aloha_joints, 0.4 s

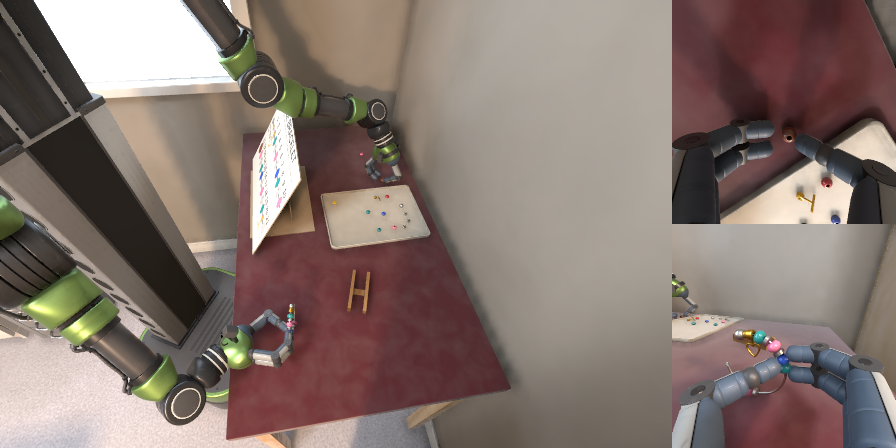R joints 15 0 45 85 -87 -53, 465 -96 64, 80 60 1, 59 -79 16, 5, tips 0 -12 129, 12 11 130, -12 11 130. L joints 41 20 51 42 -54 103, 509 510 7, 0 0 -100, 96 -28 0, 20, tips 0 19 130, 12 -18 131, -12 -18 131. Torso joints 755. Base. Camera 625 -303 732, -20 61 -77, 94 35 2
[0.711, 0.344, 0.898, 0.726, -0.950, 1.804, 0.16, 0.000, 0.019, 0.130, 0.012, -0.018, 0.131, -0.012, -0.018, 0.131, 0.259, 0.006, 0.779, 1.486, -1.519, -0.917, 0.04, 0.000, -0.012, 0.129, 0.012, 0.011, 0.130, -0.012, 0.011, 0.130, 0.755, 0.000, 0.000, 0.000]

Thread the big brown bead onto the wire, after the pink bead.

[0.706, 0.347, 0.898, 0.724, -0.950, 1.811, 0.16, 0.000, 0.019, 0.130, 0.012, -0.017, 0.131, -0.012, -0.018, 0.131, 0.259, 0.007, 0.779, 1.486, -1.519, -0.916, 0.00, 0.000, -0.008, 0.127, 0.012, 0.005, 0.127, -0.012, 0.007, 0.129, 0.755, 0.000, 0.000, 0.000]
